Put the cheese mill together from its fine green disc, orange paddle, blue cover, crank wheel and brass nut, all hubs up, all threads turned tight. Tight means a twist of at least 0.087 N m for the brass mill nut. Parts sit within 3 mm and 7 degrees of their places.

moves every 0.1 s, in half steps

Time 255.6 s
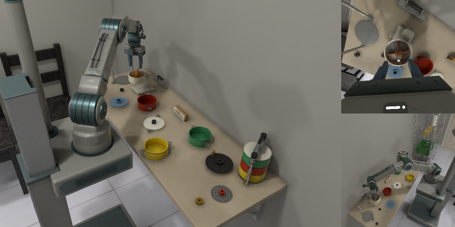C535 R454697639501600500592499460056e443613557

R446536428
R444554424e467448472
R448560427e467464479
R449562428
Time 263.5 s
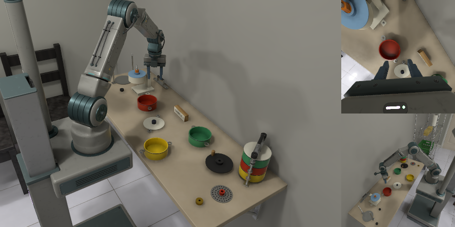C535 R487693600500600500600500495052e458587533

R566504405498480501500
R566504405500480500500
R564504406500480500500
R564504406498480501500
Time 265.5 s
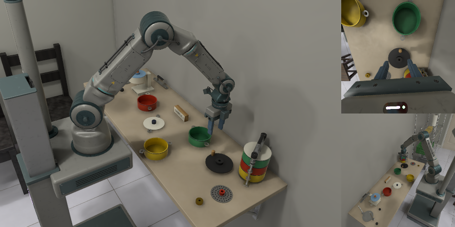C535 R555699501500600500578500562052e492582480

R552548426499480498500
R532572454500480500500
R514590481500480500500
R502588496500480500500
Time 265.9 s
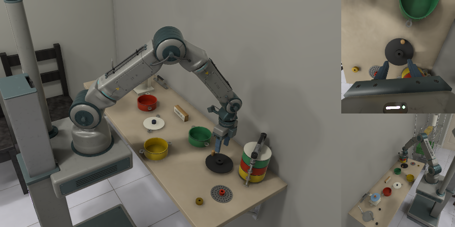C535 R563715490499600500567500575052e503592474

R500572500499482498500
R500548500499490498500
R500530500e514518510
R500514500e506508508
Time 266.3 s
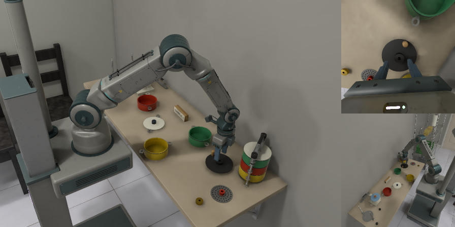C535 R563725490500600500562500579052e508599474

Re502502503
R500500500
hold
R500502500
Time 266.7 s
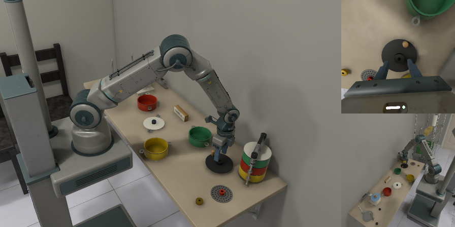C535 R563725490500600500562500579052e508599475

R501510502
R502522503
R505532504
R502534503500498500500
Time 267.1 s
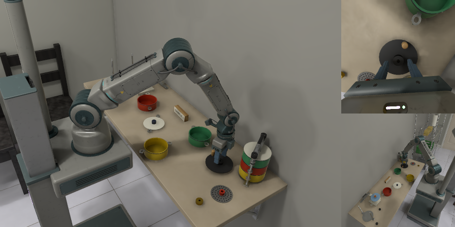C535 R564730491500600500562500579052e510602475

R501528502
R501520502
hold
R500502500
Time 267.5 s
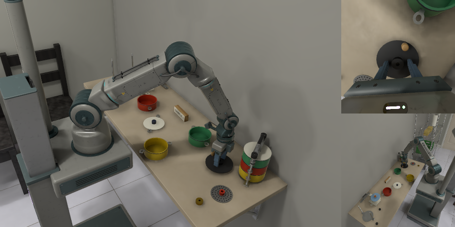C535 R564734491500600500561500579052e513605476

hold
hold
R500500500500500500471
hold
hold
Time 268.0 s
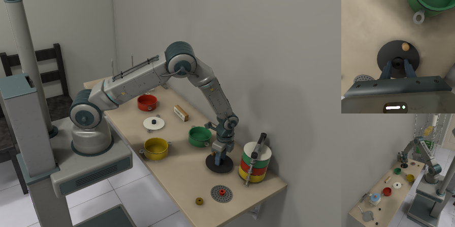C535 R564734491500600500561500579033e512605476

hold
R500496500
R500480500
R500460500503502501500
R500432500503508501500
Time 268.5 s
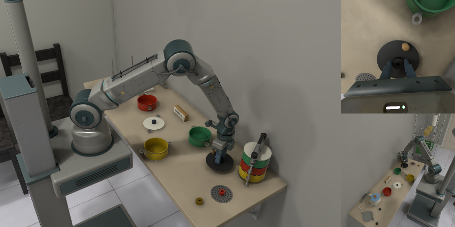C535 R564730491500600500561500579033e511602475

R499408498500514500500
R499392498500518500500
R498388501500518500500
R500388500500518500500
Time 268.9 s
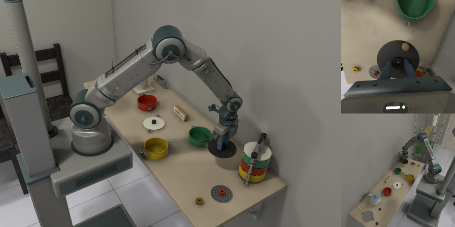C535 R564709491500600501570499571033e501590474

R500388500500518500500
R498386501500518500500
R494392506499518503500
R478420532501518502500
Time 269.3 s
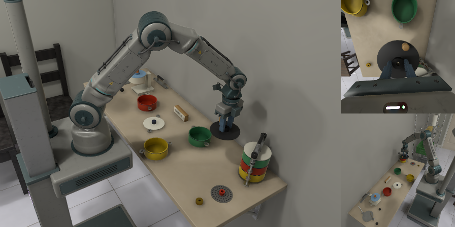C535 R564688491501600501578499562033e490580474

R458452560500516500500
R444480581500516500500
R438494590500518500500
R436504591500518500500
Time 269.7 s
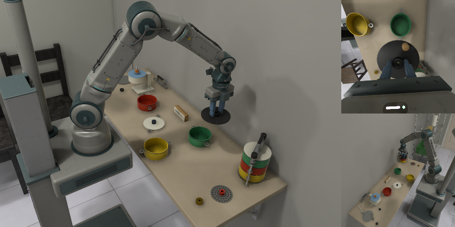C535 R553679507500600501586500550033e482575480

R436504591500518500500e470488545
R437504593500518500500
R437504593500518500500
R436504591500518500500
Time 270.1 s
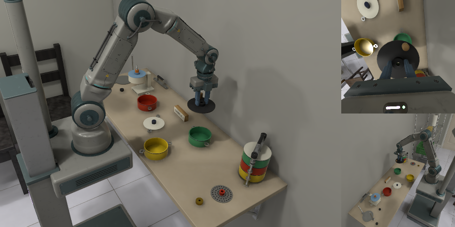C535 R539680527500600500592500538033e475572489

R436504591501516502500
R435504592501516502500
R435504592500518500500
R436502591500518500500
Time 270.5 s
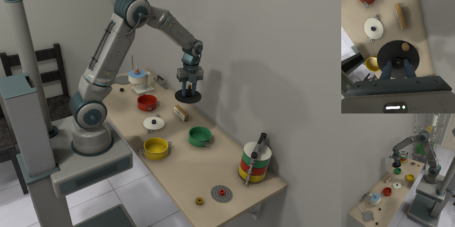C535 R525681546500600500597500526033e471572497

R436502591500518500500
R436504591500518500500
R436504591500518500500
R436504591502518499500
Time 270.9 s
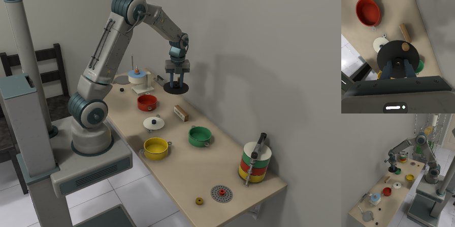C535 R513681563500600500599500515033e468574507

R436504591502518499500
R436504591500518500500
R437504593501516502500
R437504593503516501500
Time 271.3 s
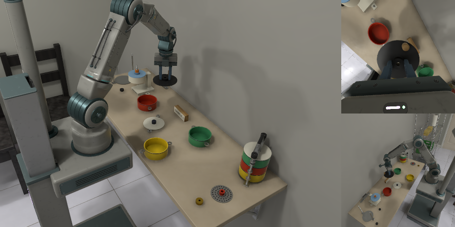C535 R499682583500600500600500501033e464578518

R436504591502518499500
R433502591500518500500
R435502592500518500500
R436504591500518500500
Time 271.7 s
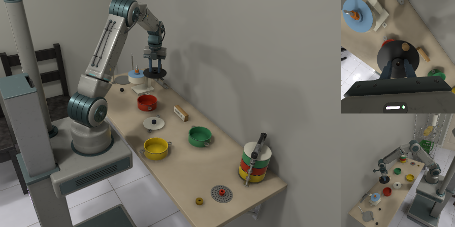C535 R484683605500600500599500487033e460585530

R438504590502518499500
R436504591502518499500
R436504591503518501500
R440504586501516502500
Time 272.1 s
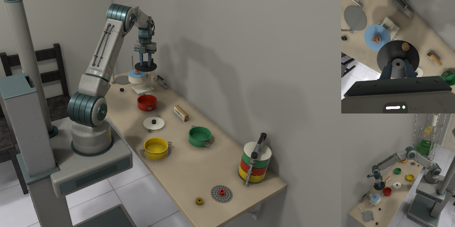C535 R472684622500600500597500475033e454595543

R444504579500516500500
R451504567500518500500
R459504554502518499500
R474504537
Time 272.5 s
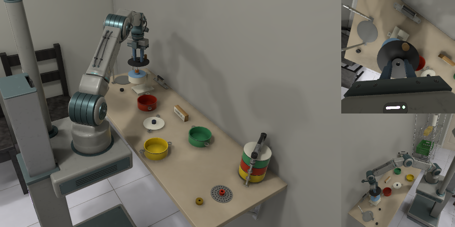C535 R459686640500600500592500461033e448608554

R484504523
R493502512
hold
hold
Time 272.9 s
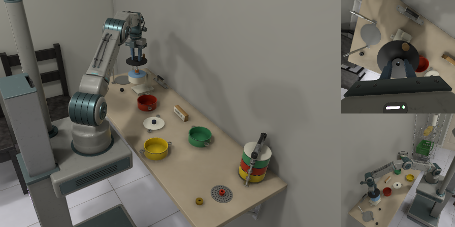C535 R457686643500600500592500460033e446613556

hold
hold
R500516500
R500532500500502500500
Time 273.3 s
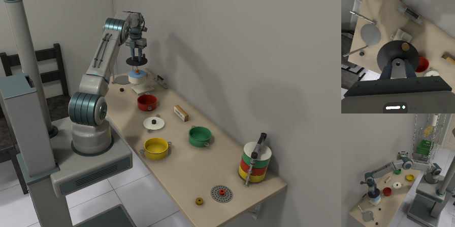C535 R457686643500600500592500460033e447613557

R500538500
R500534500
R500532500
R500532500
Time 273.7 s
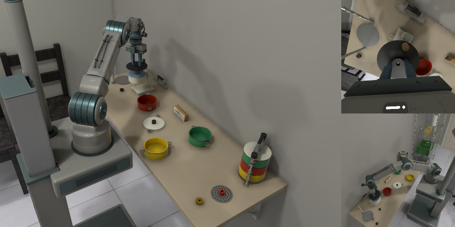C535 R457695643500600500591500459033e447615558

R500528500
R502524499
R500514500
hold
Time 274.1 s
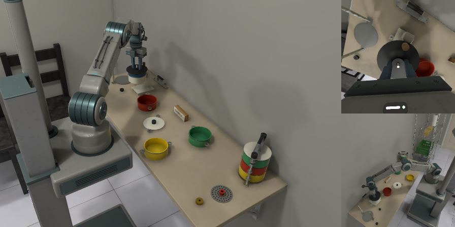C535 R457700643500600501591500459033e447617559

hold
R500500500
hold
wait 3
R500500500500500500515
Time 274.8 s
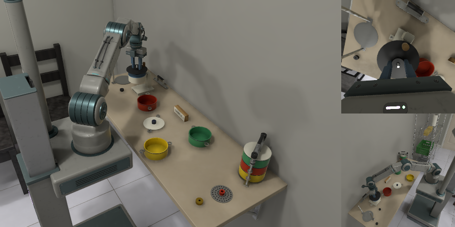C535 R457700643500600500591500459034e447617559

hold
hold
hold
R500490500
R502474499
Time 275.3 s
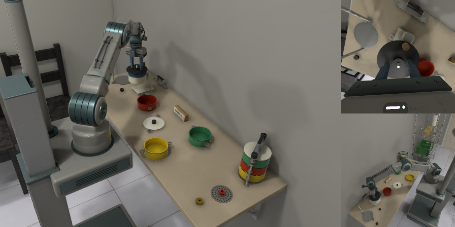C535 R457699643500600500591500459048e447617559

R503454491500498500500
R508434480500494500500
R519442456500492500500
R531478424498490501500
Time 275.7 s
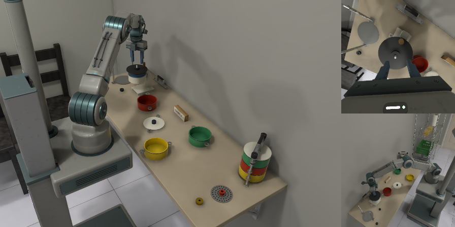C535 R459688639500600501593500463048e448608553

R538508399498490501500
R541516393500490500500
R539516394500490500500
R540516395498490501500
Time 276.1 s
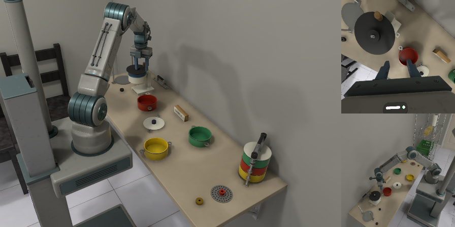C535 R467690617500600501595500470048e452591540

R542518394498492501500
R542518394498492501500
R539516394500490500500
R540516395500490500500
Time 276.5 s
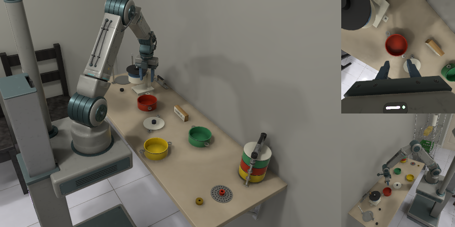C535 R476694594500600501597500476048e457581527

R540516395498490501500
R540516395498492501500
R540516395500492500500
R540516395499490498500
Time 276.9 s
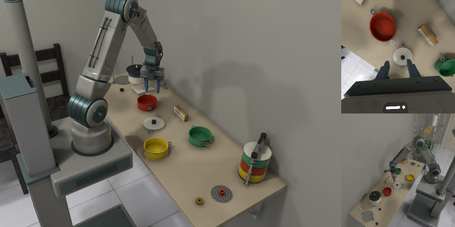C535 R485698572500600501598501483048e460575516

R540518395497490499500
R540518395498490501500
R542516394500492500500
R542516394500492500500
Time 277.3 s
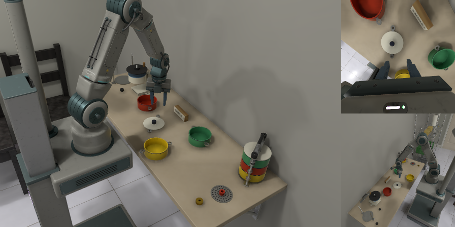C535 R492701553500600500599500489048e464572505

R540516395500490500500
R542516397500490500500
R540516395498490501500
R540518395498492501500
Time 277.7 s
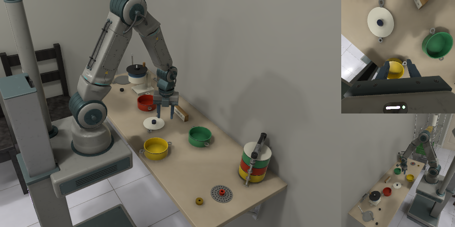C535 R502705527499600501600501497048e469571495

R540518395500492500500
R539516394499490498500
R542516394499490498500
R540516395500490500500
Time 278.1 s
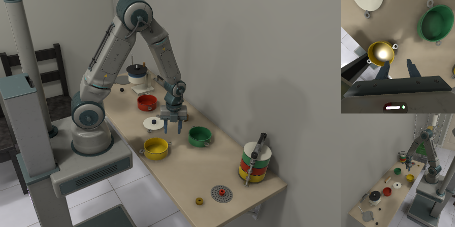C535 R511708505500600500600500504048e475572485

R540516395500492500500
R539516394500492500500
R540518395498490501500
R542516394497490499500
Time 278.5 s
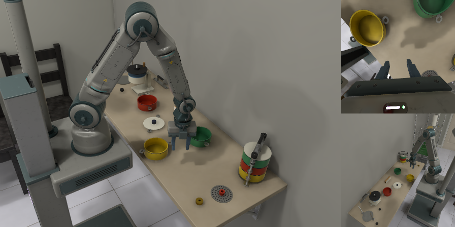C535 R520712483499600501599501511048e482574471

R540516395499492498500
R540516395500492500500
R539518394500490500500
R540518395500490500500
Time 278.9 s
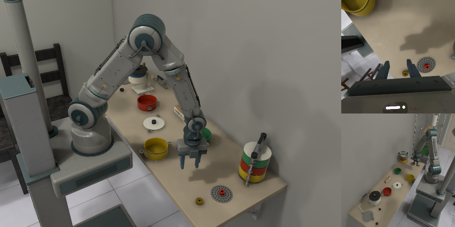C535 R528716460499600501598500518048e487579457

R537522400499490498500
R537532408499492498500
R529542425500492500500
R520550451500490500500
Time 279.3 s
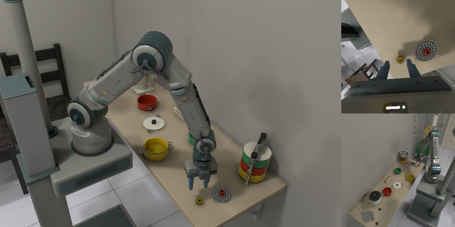C535 R536722441500600501597500524048e492587443

R509546474
R503536491
R502522499
hold
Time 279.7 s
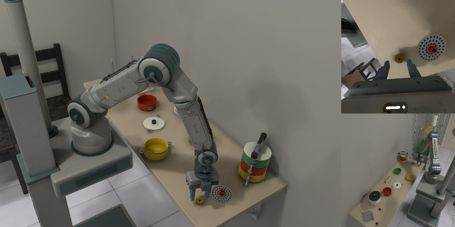C535 R537730438500600501596500527048e496593440

hold
hold
hold
R502516503498498501500
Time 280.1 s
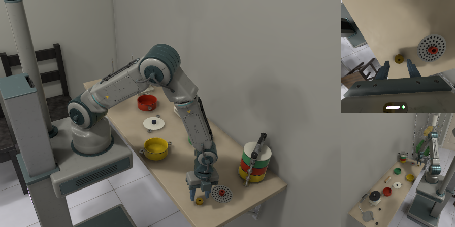C535 R537731438500600500596500527048e497593440

R505532504
R505536504
R501526502
R500514500
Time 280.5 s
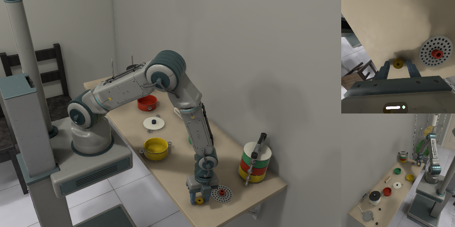C535 R538737439499600500596501528048e501598441

hold
R500500500
hold
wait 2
R500500500500500500470
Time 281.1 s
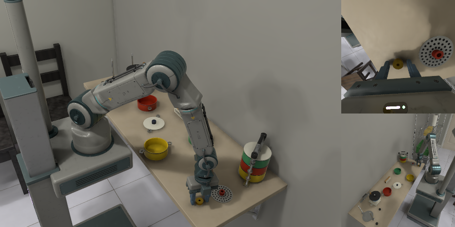C535 R538737439499600500596501528048e501599441

hold
hold
hold
R500490500
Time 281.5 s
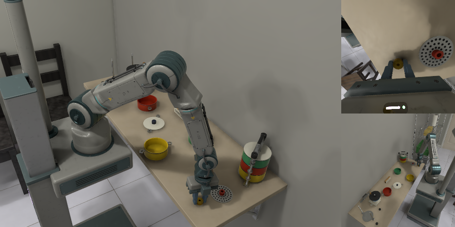C535 R538737439499600500596501528028e501599441

R500472500
R499448506501496497500
R494424516501486497500
R482422538500478500500
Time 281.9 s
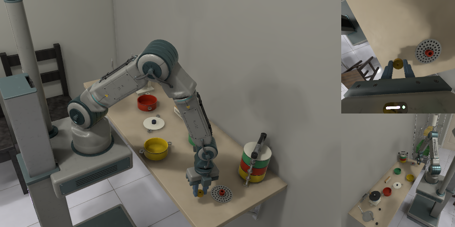C535 R537725441501600500594499534028e495591442

R473436567500474500500
R467456590500474500500
R462472598499474503500
R460480602501474502500
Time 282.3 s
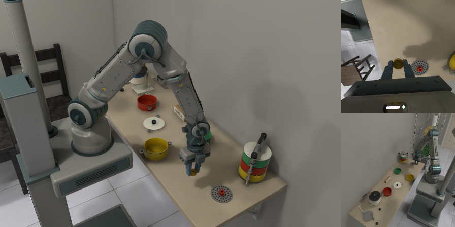C535 R530716460500600500585500552028e488581452

R460484602500476500500
R461484603500476500500
R461484603500474500500
R462484601501474502500
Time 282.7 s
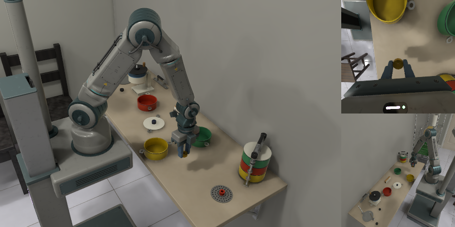C535 R521713481501600499574500567028e484576464

R460482602501476502500
R461484603500476500500
R461484603500474500500
R460484602500474500500e481490554
